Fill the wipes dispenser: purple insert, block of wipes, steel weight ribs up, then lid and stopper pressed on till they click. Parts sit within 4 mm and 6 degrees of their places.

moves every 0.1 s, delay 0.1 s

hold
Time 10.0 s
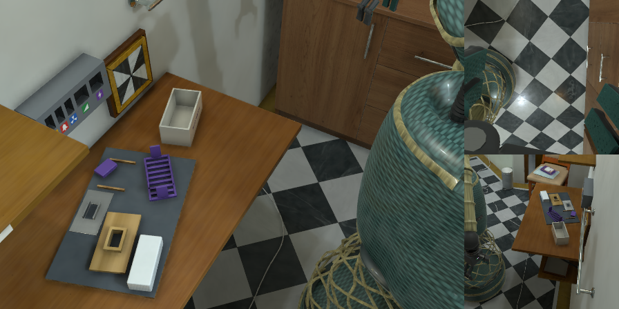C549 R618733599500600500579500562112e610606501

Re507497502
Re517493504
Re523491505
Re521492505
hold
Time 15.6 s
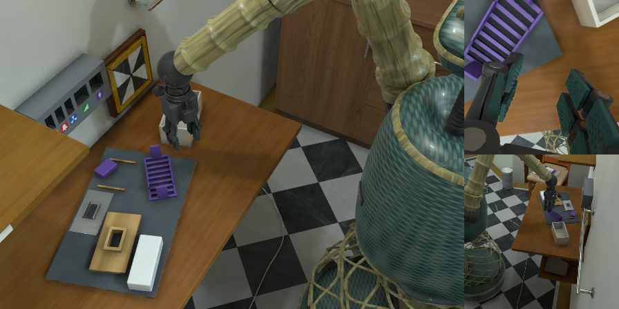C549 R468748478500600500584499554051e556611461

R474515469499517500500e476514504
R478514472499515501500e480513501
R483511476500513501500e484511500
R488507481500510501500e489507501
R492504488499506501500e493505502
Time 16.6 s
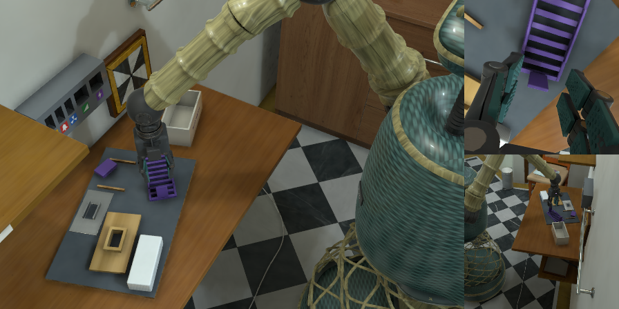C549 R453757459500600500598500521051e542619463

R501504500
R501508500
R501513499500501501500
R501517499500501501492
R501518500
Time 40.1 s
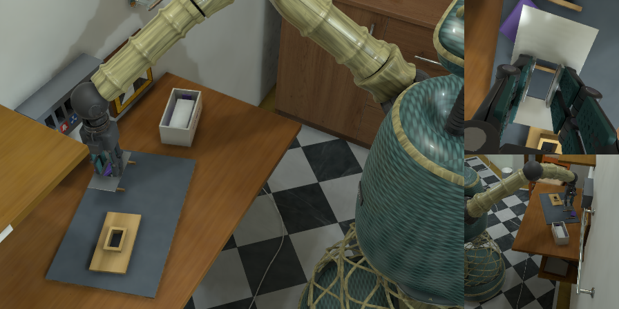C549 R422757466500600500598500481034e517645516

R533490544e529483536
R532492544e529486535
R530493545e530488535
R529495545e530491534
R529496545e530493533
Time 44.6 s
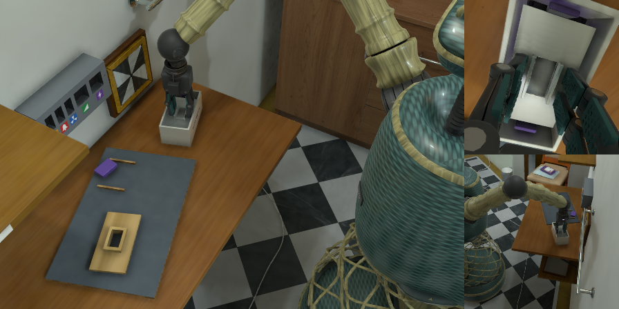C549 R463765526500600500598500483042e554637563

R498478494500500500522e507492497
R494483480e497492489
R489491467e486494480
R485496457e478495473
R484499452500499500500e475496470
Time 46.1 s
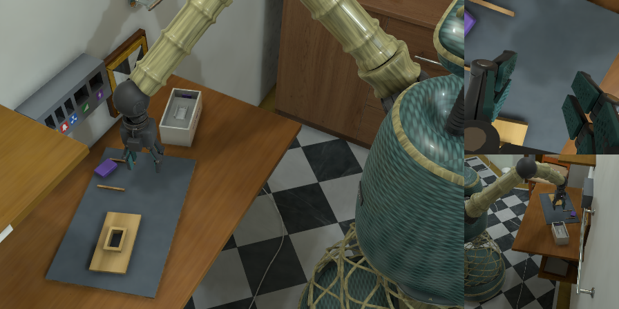C549 R443760466501600500599500485064e526637521

R484507453e481513466
R484507453499499501500e482513466
R484506452e483514466
R485503455500499501500e485514467
R486501458
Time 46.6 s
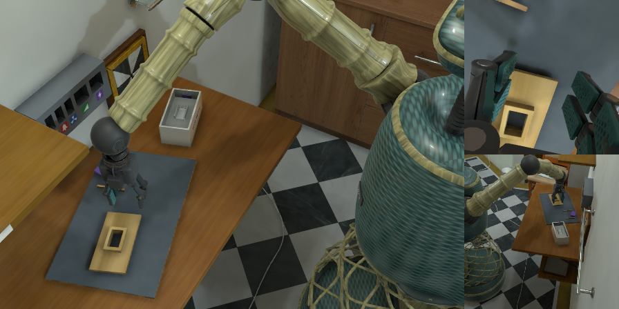C549 R434764439501600500599499487064e515644501

R488500467
R492498479499499500500
R496498489
R499499496
hold
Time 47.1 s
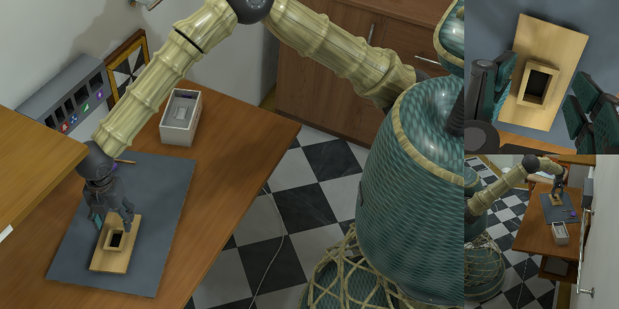C549 R428763424501600500599499488064e511649489

hold
R500500500
R500500501
hold
R500500502
hold
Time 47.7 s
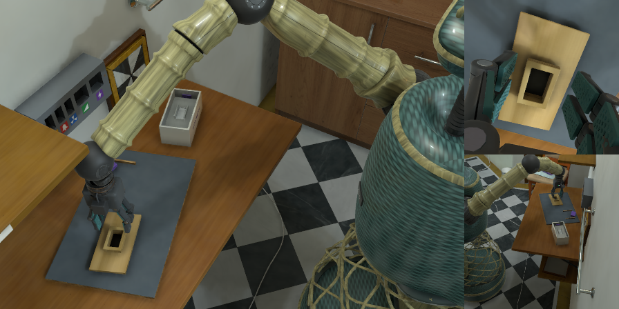C549 R428763424500600500599500488064e511649489

hold
hold
R501503498
R501507496
R500511493e495506495
R499514490500501501494e494508493
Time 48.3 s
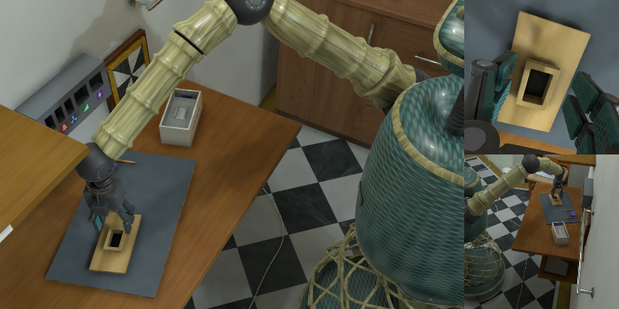C549 R429765423500600500599500488064e510649489

R499515490e494509491
R500515491e495509492
R500512493
R500508495
R500503498
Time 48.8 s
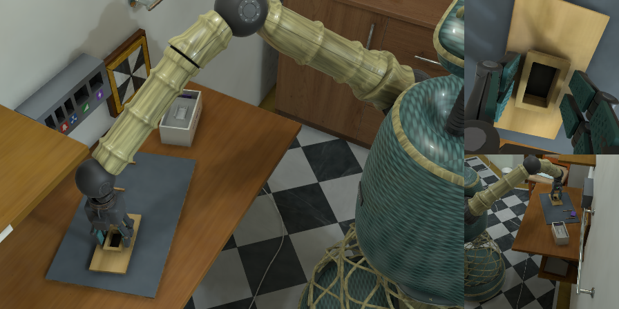C549 R428773419500600500599500487058e507654485

R500501499
R500500500500500500478
R500500499
R500500500
hold
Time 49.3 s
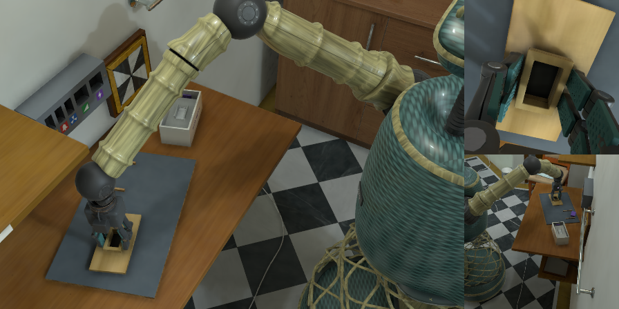C549 R428774418500600500599500487046e507655484

hold
hold
R500493499
R501487500
R505482509
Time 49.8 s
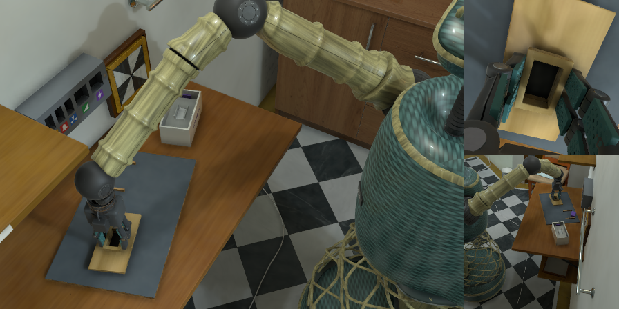C549 R428772418500600500599500487045e507654484

R510480522e511483521
R515482535e514480532
R519486543e517479535
R521489546500501499500e519479536
R521488547e520481537
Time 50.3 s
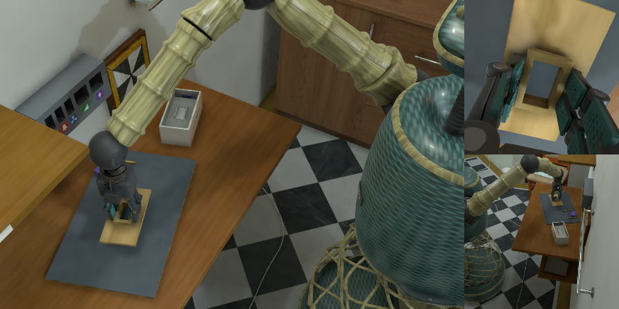C549 R435764434499600500599501487045e514644496

R520487548e521482537
R520486548501501499500e523483537
R520486548e525485537
R520485547e526486536
R519486548500501500500e527487536
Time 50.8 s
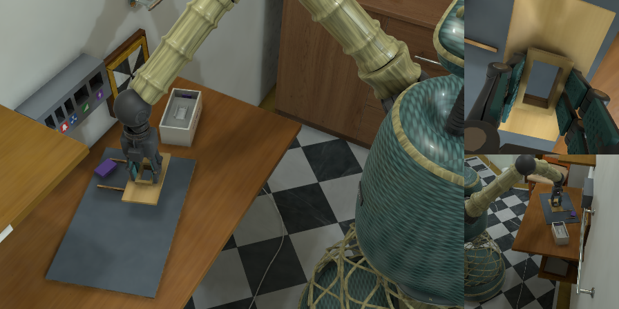C549 R447757461500600500599500485045e527634517

R519487548e528489536
R520489548501501499500e528492535
R520490548501501499500e528494534
R520493549e529495534
R520495549e529497533
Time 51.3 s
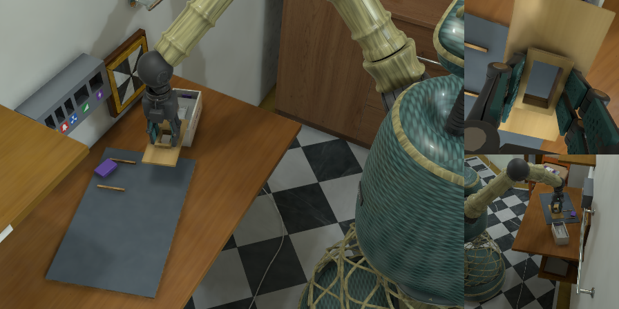C549 R458751487500600499599500484045e543629538

R520497549501501500500e529500533
R519500548e528502532
R518502545500501499500e525503528
R516503540e522503524
R511504529501501500500e515503517
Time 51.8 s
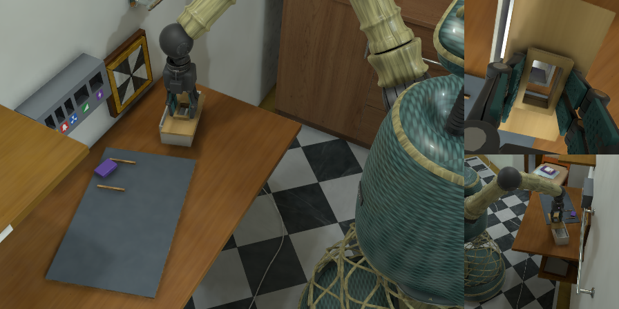C549 R468751513500600499598500482045e559629556

R506502517
R503501507
hold
hold
hold
hold
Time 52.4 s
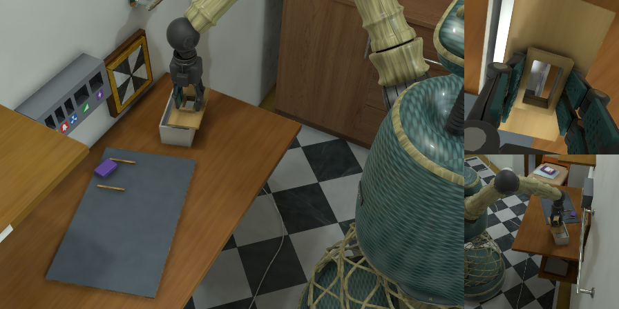C549 R471752520500600500598500482045e563630561

R500499499
R499498498
hold
R500499498
R500500499
hold
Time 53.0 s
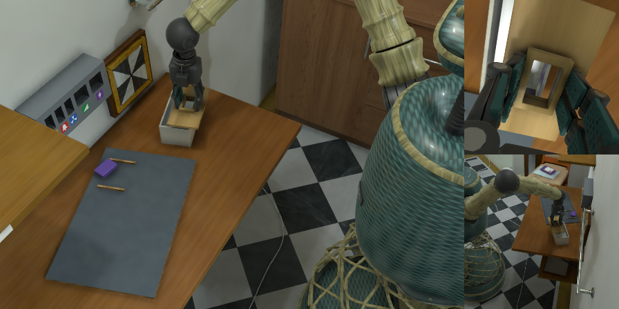C549 R471752519500600500598500482045e563630561

hold
R496500503
R492502509
R486504514
R483505517e491512507
R487506512500499500500
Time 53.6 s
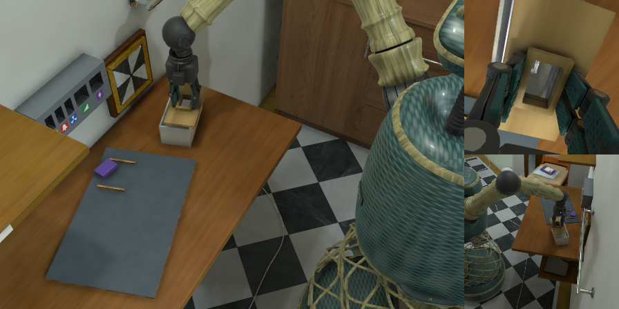C549 R467753523500600500598500482045e561632562

R494508506
R498509502
R500508499
R501509499
R500509500
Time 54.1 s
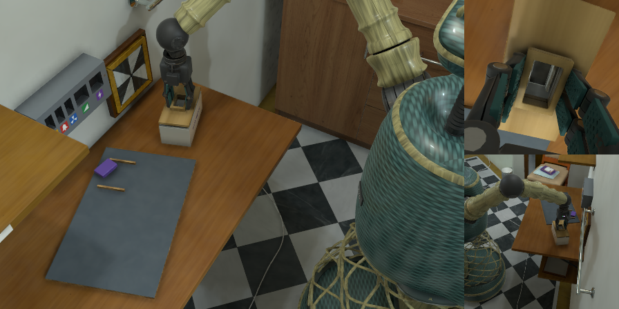C549 R463758527500600500598500482045e558635563

R500509500
R500511500
hold
R500511499
Re496506502
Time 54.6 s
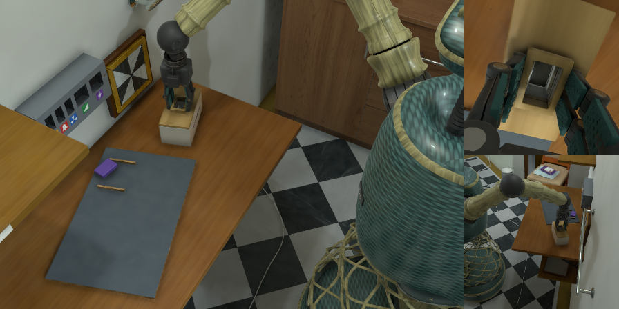C549 R463759527500600500598500483045e556636563

hold
hold
R500508499
R500505499
R500501500
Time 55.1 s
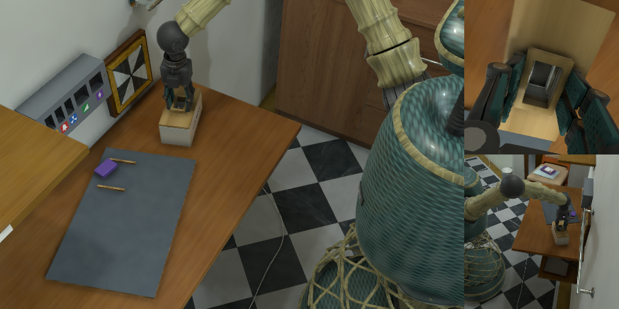C549 R463759526500600500598500483045e557636563

R500498500
R501498500
R501498500
hold
hold
R500498499500500499515
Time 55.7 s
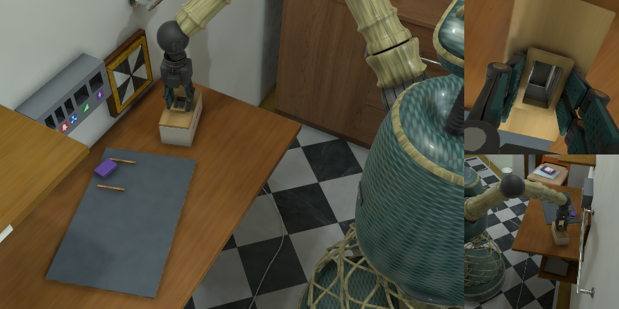C549 R463759527500600500598500482045e557636563

hold
hold
hold
R501497500
R501494500
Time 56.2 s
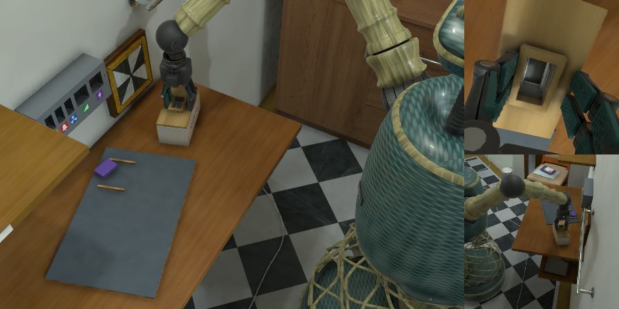C549 R463759526500600500598499482061e557636563

R500487499
R499481497500501501500e507495500
R496479493500502501495e504495498
R487485483500504501500e492493486
R477492471500507501500e480493474
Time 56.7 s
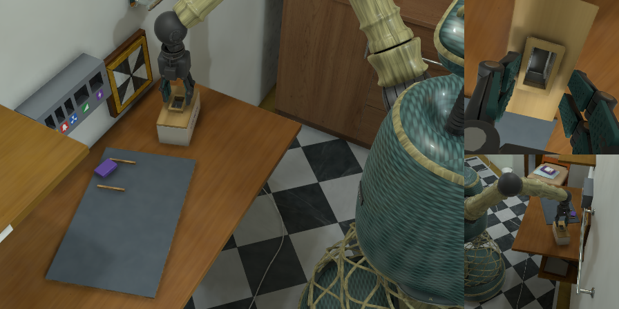C549 R462750524499600499598501480056e560633562

R470499462501509502500e471495466
R468505459501510503500e467498462
R467510459501510503500e465501461
R467514460500510503500e465504460
R467515460500510503500e466506459
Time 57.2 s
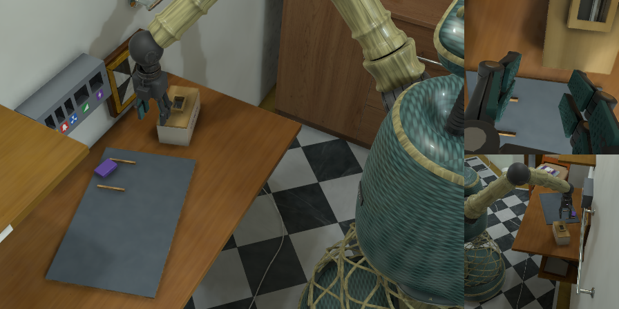C549 R445752504496600502593504463056e544632544

R467516459501510504500e467508457
R466516459501511504500e468510456
R466516461501510503500e469513457
R467514468501509503500e473515462
R471512475501508503500e478515469
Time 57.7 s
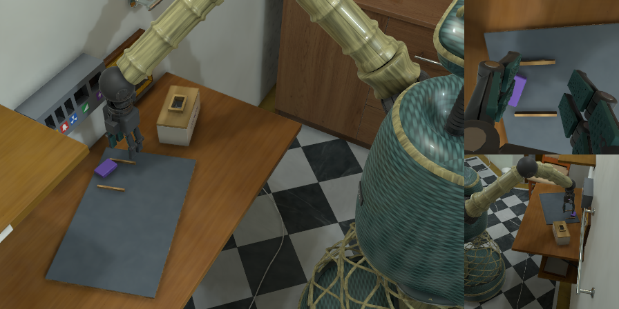C549 R427761482492600505584509446056e525637520

R478508484501506502500
R486505491500503502500
R493502497
hold
hold
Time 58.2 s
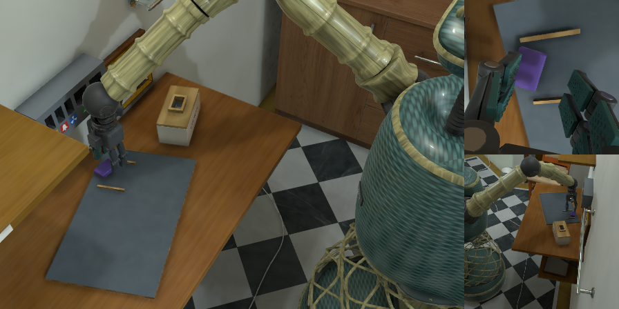C549 R418764476490599506579512440056e518642509

hold
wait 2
R501500501
hold
hold
R500499500
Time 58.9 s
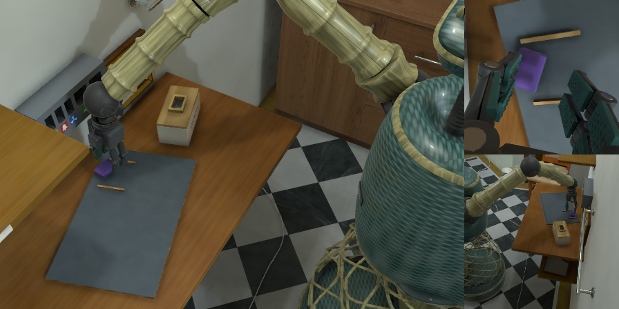C549 R418764476489599506579512440056e518642510

hold
hold
R498503500
R495507499500501500500
R493512499
R491515500500500500495
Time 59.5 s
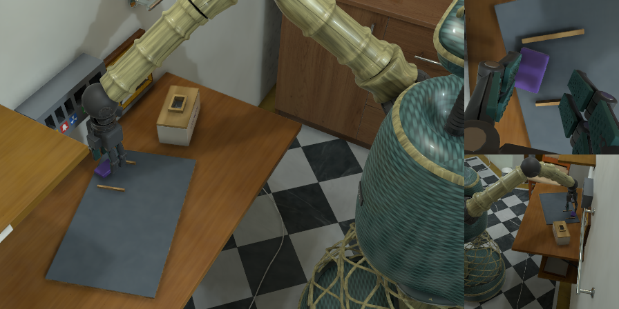C549 R416766476489599506579512440056e517643509

R492515503500500500500
R493514504
R494512503e493510502
R496508502e494508502
R498504501e497504501
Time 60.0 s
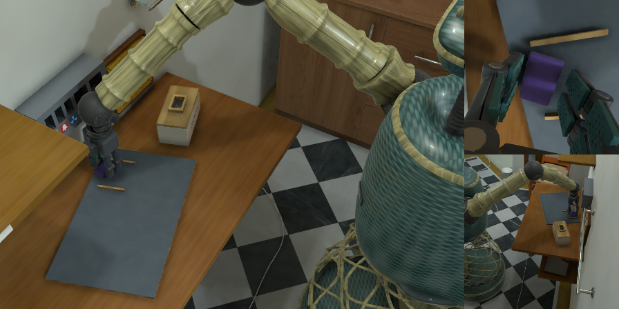C549 R412774478490599506579512440051e512650508

R500501500e499501500
hold
R500499500500500500478
hold
hold
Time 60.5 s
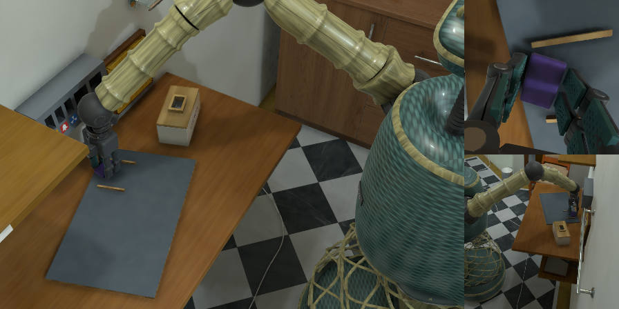C549 R412774478490599506579512440038e511650509

hold
hold
hold
R500495500
R500490500
R506487500500499500500
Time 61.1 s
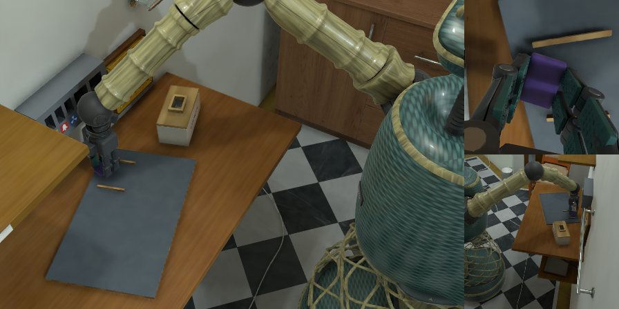C549 R412773478490599506579512440037e512650509

R516486501500498500500
R528484504500496500500e520478512
R536481507500494500500e526474518
R540478513500493499500e530472522
R539476519500492499500e532473527
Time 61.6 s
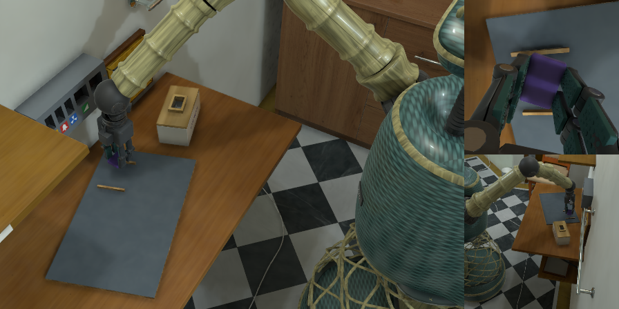C549 R425764480488599505583513446037e521640513

R531476528500492499500e531481534
R523476536500491499500e531487539
R521477540500491499500e531491540
R523478541501491499500e532492540
R527481539501491499500e534493539
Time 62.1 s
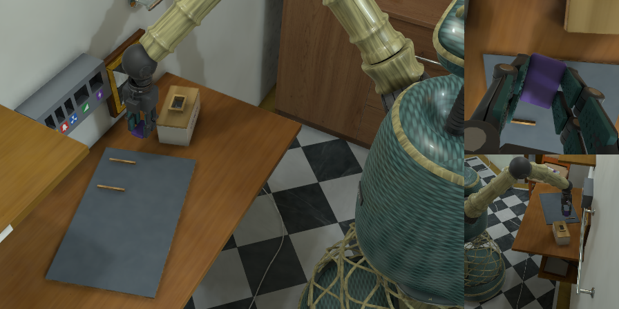C549 R441751498488599503591512460037e539629532

R530485538500491499500e536495538
R530490539500491499500e536498538
R529495539500492500500e534502536
R525501535501493500500e528505532
R521505530501494499500
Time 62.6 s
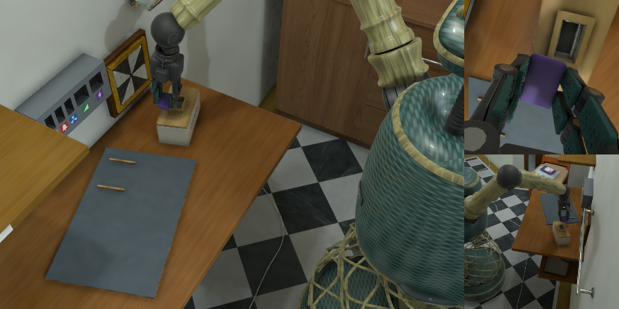C549 R457746519487599501596512475037e558628554

R514506520500495499500
R508504511
R504501505501499500500
R501500501
hold
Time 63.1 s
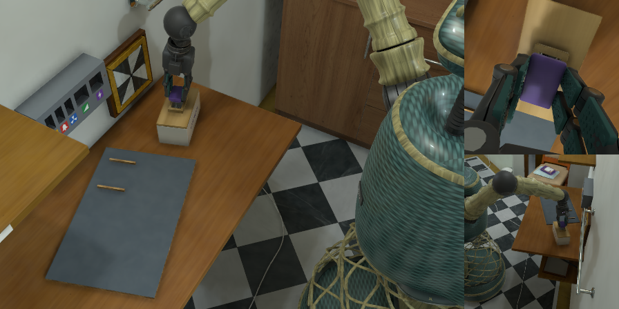C549 R462748527488599501598512482037e566630563

hold
R500503499
R500506498
R499508498
R499509499
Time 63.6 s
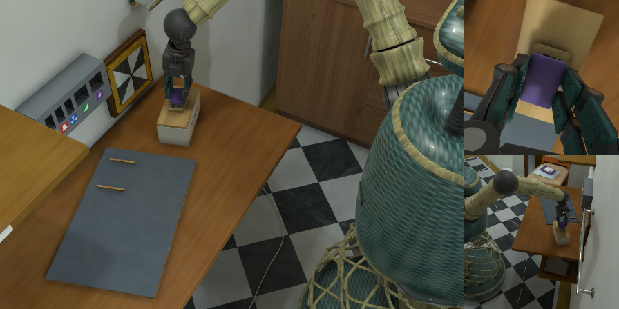C549 R462750527488599501598512482037e565630562

R500509499
R500508499e496505503
R500508499e496505503
R500509500
R500509500
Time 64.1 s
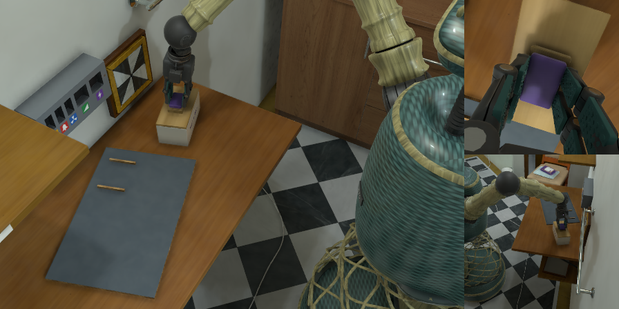C549 R462754527488599501598512482037e562632562

R501512501
R500512500
hold
R501512501
hold
R500513500
